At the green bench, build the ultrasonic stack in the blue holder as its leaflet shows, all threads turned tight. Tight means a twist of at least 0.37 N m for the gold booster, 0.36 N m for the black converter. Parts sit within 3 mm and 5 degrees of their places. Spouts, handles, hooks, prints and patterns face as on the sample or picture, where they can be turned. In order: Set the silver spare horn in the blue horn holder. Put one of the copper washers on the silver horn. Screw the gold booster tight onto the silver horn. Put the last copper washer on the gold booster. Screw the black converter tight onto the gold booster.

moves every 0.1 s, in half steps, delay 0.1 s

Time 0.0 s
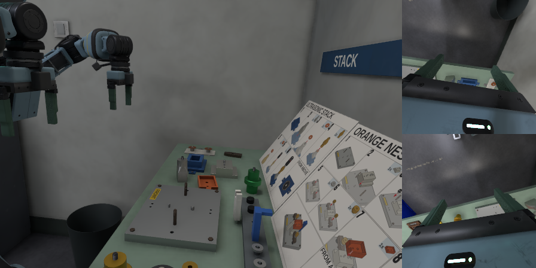C514 R411538392500600500518500598110e380496323 L427539497501600500517499599110e365489543

hold
B504501501
B513503502
B526505504
B539507506
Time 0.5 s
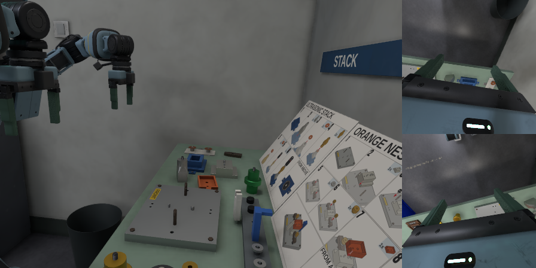C514 R414537393500600500517500598110e383496323 L430539498501600500517499599110e367489543

B549509507
B556511508
B559512509
B559512509
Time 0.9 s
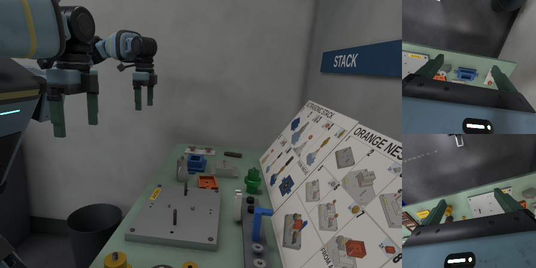C514 R438538396500600500515500599110e406496325 L452539501501600500514499599110e385489545

B556511508
B550510508
B542508507
B531506505
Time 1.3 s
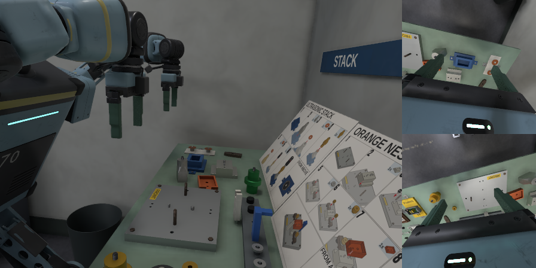C514 R464538400499600500513500599110e434496329 L475540506501600500512499599110e408489547

B518503502
hold
hold
hold
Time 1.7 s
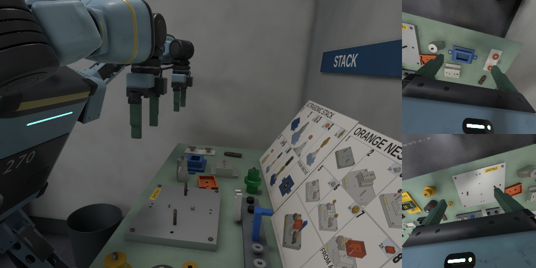C514 R470538401499600500512500599110e444496330 L481540507501600500511500599110e416489548

hold
hold
hold
hold
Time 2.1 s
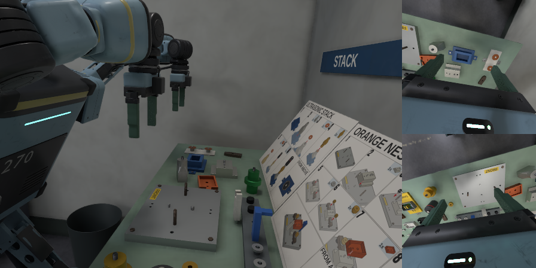C514 R470538401499600500512500599110e443496330 L480540507501600500511499599110e415489548

L502510483500500500460
L506524464500500500460
L511538445500500500460
L515546432500500500471
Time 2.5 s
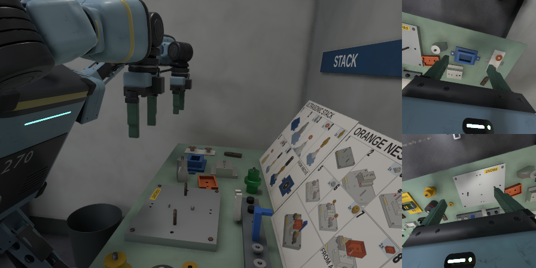C514 R470538401499600500512500599110e443496330 L481543502501600501511499599081e418488547

L516550425
L515552420499500501500
L515554420
L515556423e564516461
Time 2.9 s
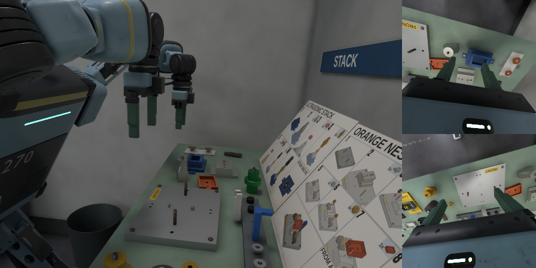C514 R470538401499600500512500599110e443496330 L485554485500600501511499599059e428484537

L515556429e569544477
L515556437e563550480
L510550454497500500500e546538483
L503538473e528528491
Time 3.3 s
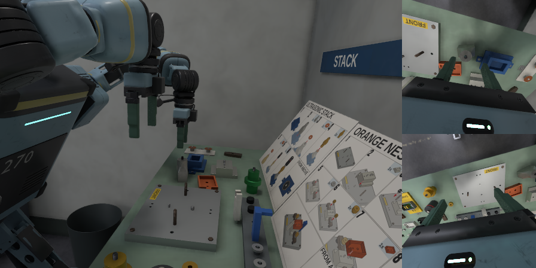C514 R470538401499600500512500599110e443496330 L488567470500600501511499599059e443490529

L503520489e513516498
L500508497
hold
hold
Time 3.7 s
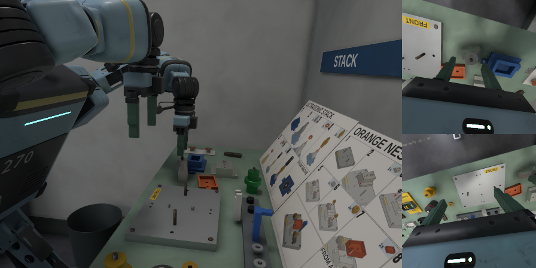C514 R470538401500600500512500599110e443496330 L488571467500600500511500599059e447494528

L502512504
L503524508
L503532508
L502532507
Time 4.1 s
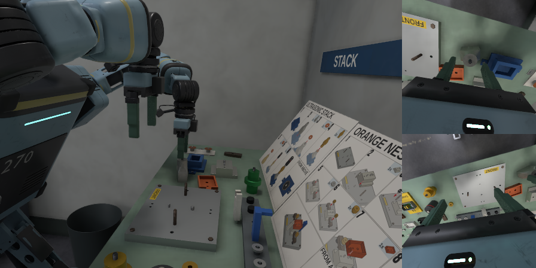C514 R470538401500600500512500599110e443496330 L489574469500600500511500599059e447495528

L500532503
L499528501
L500518500
L499508499
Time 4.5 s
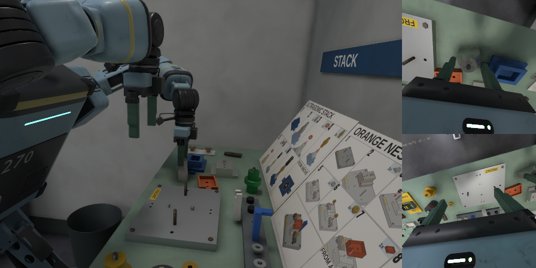C514 R470538401499600500512500599110e443496330 L489581469500600500511500599059e449498528

hold
L500500500
L501500501500500500460
L500500500500500500460
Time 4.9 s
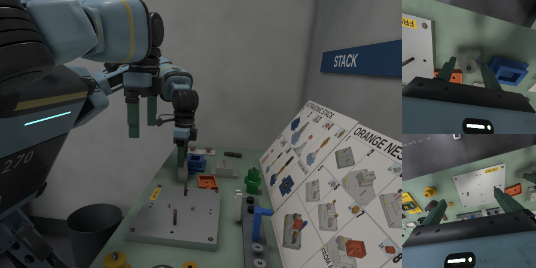C514 R470538401499600500512500599110e443496330 L489581469500600500511500599059e449498528

L500500500500500500460
L500500500500500500460
hold
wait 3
L500488500
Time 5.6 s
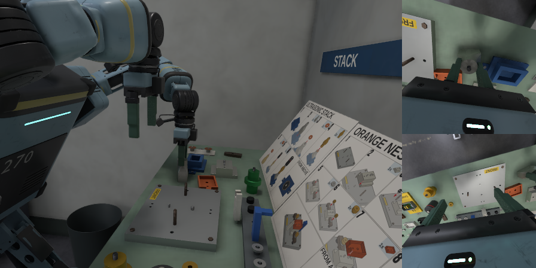C514 R470538401499600500512500599110e443496330 L489581469500600500511500599034e449498528

L501470501
L503446503500504500500
L504424507500508500500
L509410522500512500500
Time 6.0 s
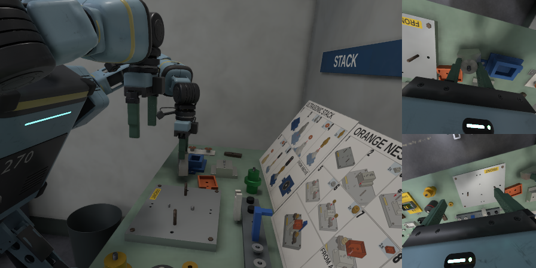C514 R470538401499600500512500599110e443496330 L489573470499600500514500599034e447496529

L514408541499514499500
L520424563499514499500
L528444581501514499500e471514539
L531472592501514499500
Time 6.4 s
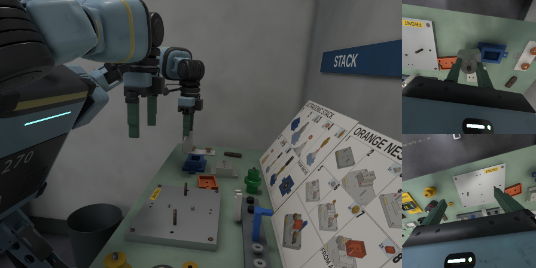C514 R470538401500600500512500599110e443496330 L493555481500600499524501597034e440492534

L531500592500514500500
L525538576500514500500
L518568550501512499500
L509570525501510499500
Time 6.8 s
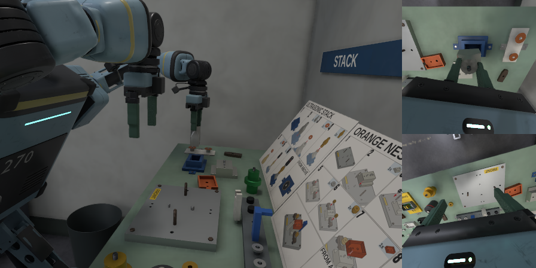C514 R470538401500600500512500599110e443496330 L499559499500600499534500594034e436499542

L502552507500508500500
L499526501
hold
hold
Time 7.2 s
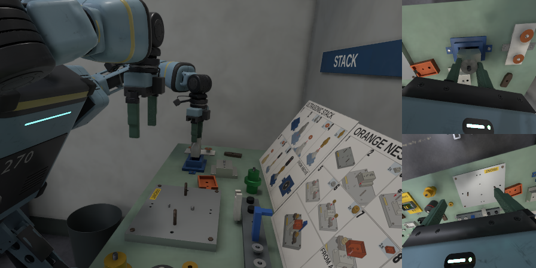C514 R470538401499600500512500599110e443496330 L499569501500600500538500592034e437504544

hold
hold
hold
L500496497
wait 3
L499500501
L497504500
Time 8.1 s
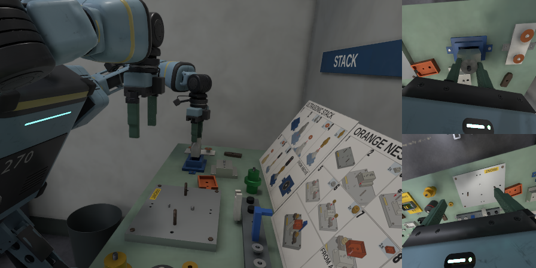C514 R470538401499600500512500599110e443496330 L499569500500600500538500592034e437503544

L497506500
L497508500
L500508500
L500508500
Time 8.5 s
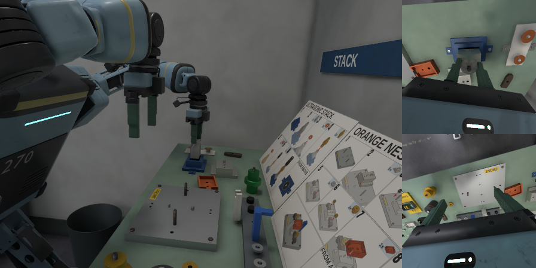C514 R470538401499600500512500599110e443496330 L499571501500600500538500592034e437504544

L499508499
L497508500
L500508500
L500508500
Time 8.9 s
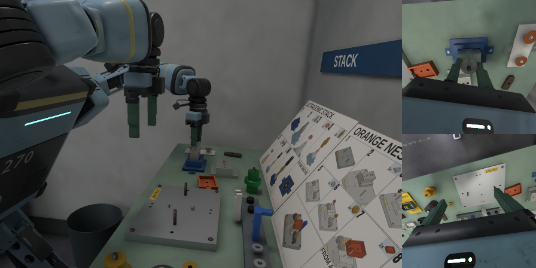C514 R470538401499600500512500599110e443496330 L499573501500600500538500592034e437505545

L500508500
L500508500
L500508500
L499508499
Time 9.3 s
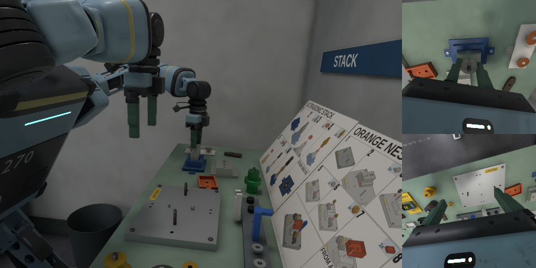C514 R470538401499600500512500599110e443496330 L499575501500600500538500592034e438506544

L499508499
L500506500
L499504501
L500504500
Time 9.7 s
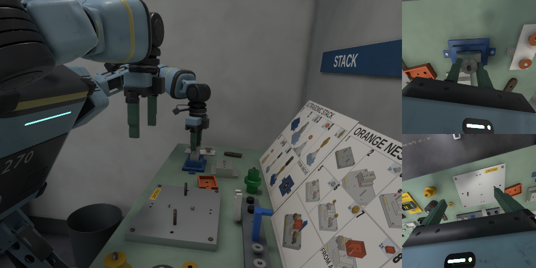C514 R470538401499600500512500599110e443496330 L499578500500600500538500592034e438506544

L500504500
L500506500
L500508500
L500498500
hold
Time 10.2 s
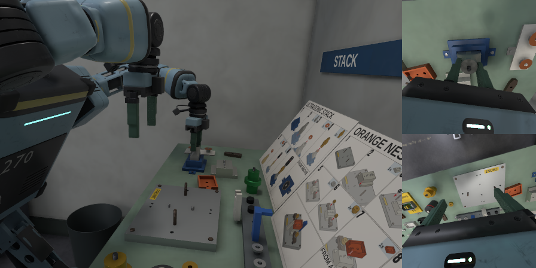C514 R470538401500600500512500599110e443496330 L499578501500600500538500592034e438506544

hold
hold
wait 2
L499500499500500500522
hold
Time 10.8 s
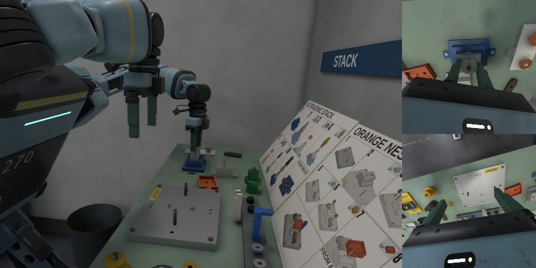C514 R470538401499600500512500599110e443496330 L499578501500600500538500592036e438506544

hold
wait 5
L500502503
hold
hold
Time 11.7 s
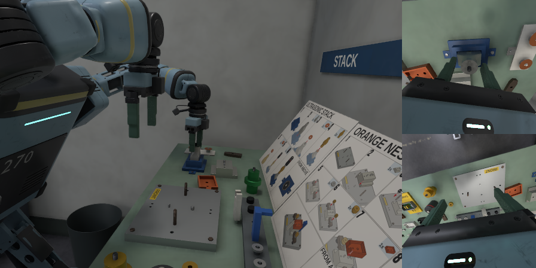C514 R470538401499600500512500599110e443496330 L499578501500600500538500592056e438506544

L500498500500500500495
L500488500
L500472500
L499454510
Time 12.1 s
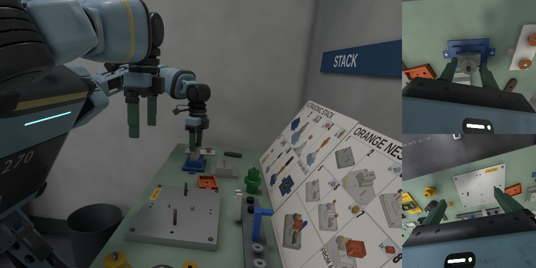C514 R470538401499600500512500599110e443496330 L499577501500600500538500592051e438506545

L498442526
L495454558
L491474591
L489490605
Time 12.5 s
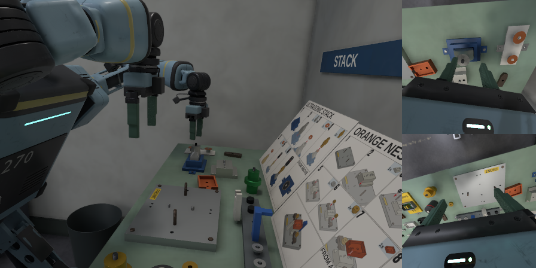C514 R470538401499600500512500599110e443496330 L498567507500600500538500592051e433504548

L489500605501500501500
L489516602
L490534595
L491558577
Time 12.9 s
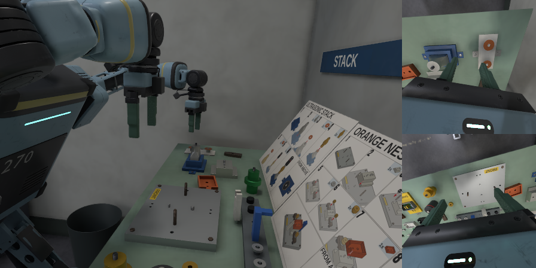C514 R470538401499600500512500599110e443496330 L496567530500600500538500592051e423511556

L493576554
L497570530
L499552510
L501528501
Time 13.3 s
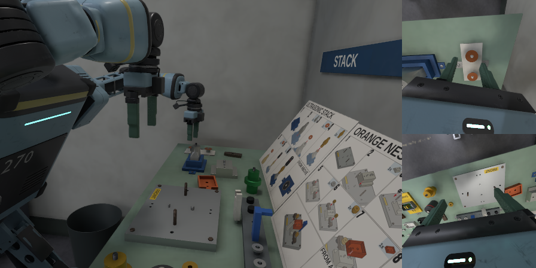C514 R470538401499600500512500599110e443496330 L494579542499600500538500592051e420518559

hold
L500500500
hold
hold
L500510503
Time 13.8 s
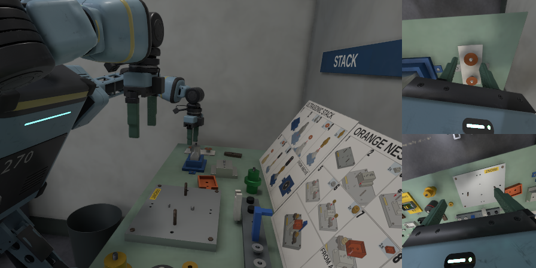C514 R470538401500600500512500599110e443496330 L495585543500600500538500592051e420519559

L499520507
L499526507
L500524503
L500516500
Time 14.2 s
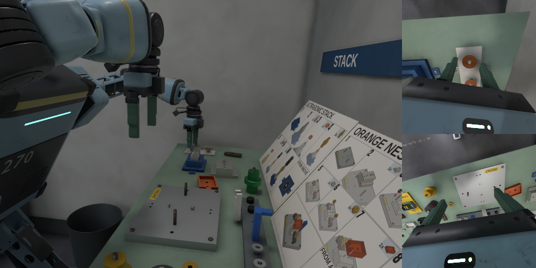C514 R470538401499600500512500599110e443496330 L494588544500600500538500592051e420520559

L500508500
hold
hold
L500500500500498500460
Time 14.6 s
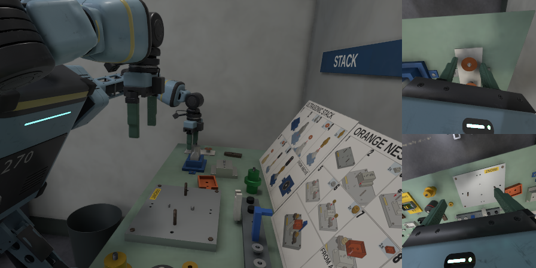C514 R470538401499600500512500599110e443496330 L494591544500600500538500592051e421520559

L500500500500498500460
L500500500500500500460
L500500500500500500465
hold
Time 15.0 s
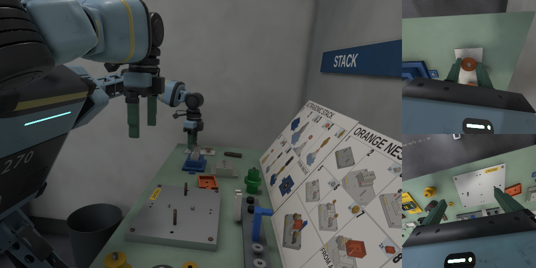C514 R470538401499600500512500599110e443496330 L494591544500600500538500593034e421520559

hold
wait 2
L500486500
L500472500e494502503
L501452496
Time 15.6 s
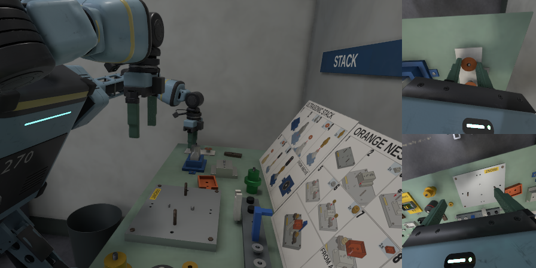C514 R470538401499600500512500599110e443496330 L494589544500600500538500593033e420520559

L501436490
L505422472
L507420449
L509436426500502500500
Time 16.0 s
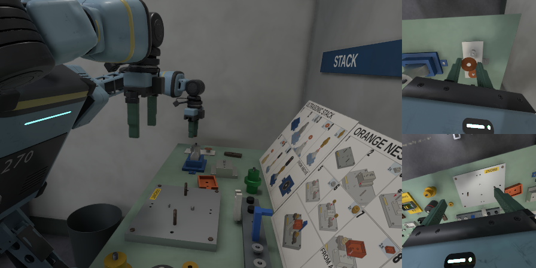C514 R470538401499600500512500599110e443496330 L495574540500600500537500593033e420517559

L510458411
L511476401
L511490398
L510500399e541474465
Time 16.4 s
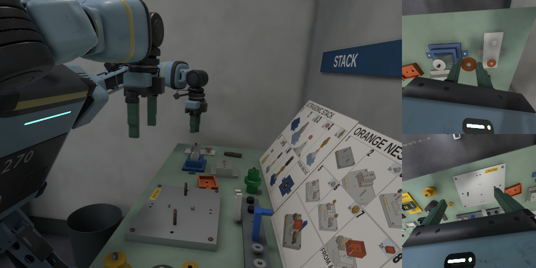C514 R470538401499600500512500599110e443496330 L497565520500600501538499592033e426508553

L509506406e541482465
L508516430497500500500
L506522456
L502516480
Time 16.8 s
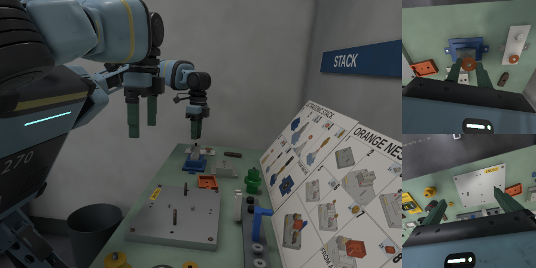C514 R470538401499600500512500599110e443496330 L499568502500600500538500592033e435503545

hold
hold
hold
L500504500
L500508503
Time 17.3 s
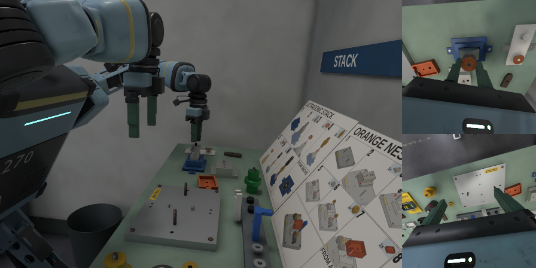C514 R470538401500600500512500599110e443496330 L499569500500600500538500592033e437503544

L500512503
L501512501
L500510500
L500510500
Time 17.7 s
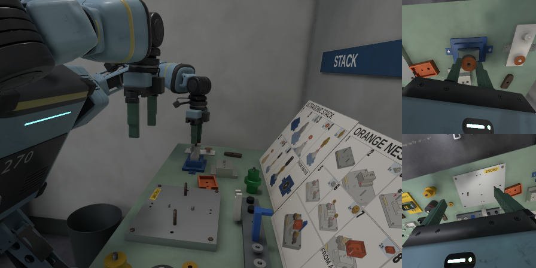C514 R470538401499600500512500599110e443496330 L499571501500600500538500592033e437504544

L500510500
L500508500
L500508500
L500506500
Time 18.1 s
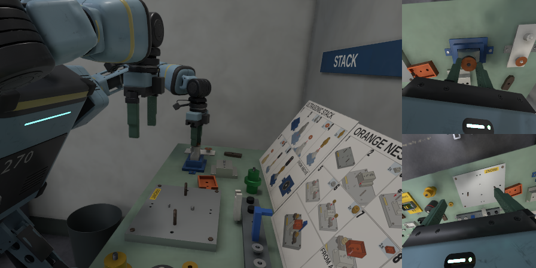C514 R470538401499600500512500599110e443496330 L499573501500600500538500592033e437505544

L500504500
hold
hold
hold
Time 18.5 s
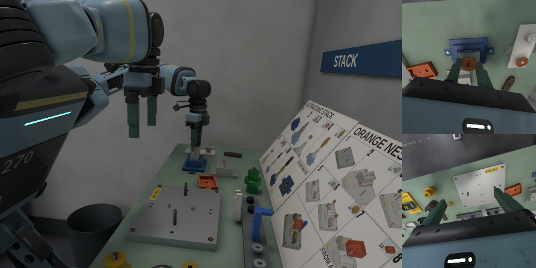C514 R470538401499600500512500599110e443496330 L499574501500600500538500592033e437505544

L500500500500500500514
hold
hold
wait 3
R499510480500494500460 L500486500
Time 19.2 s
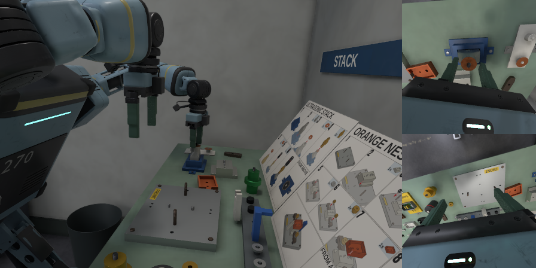C514 R470538401499600500512500599110e443496330 L499574501500600500538500592047e437505544

R500520459500488500460 L499472501
R502532436500480500460 L492454500
R501540421500474500467 L483442503
R499544414500472500500e472538424 L475446506503500500500
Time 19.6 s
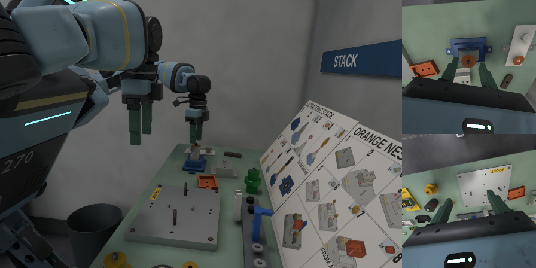C514 R470542393500600500503500600073e442500322 L498568501500600500538500592047e436503545

R500544412500472500500e465536426 L472460509
R502546411500472500500e461536430 L482480508
R502546411500472500500e458542433
R502546411499472499500e456540439 L500500500
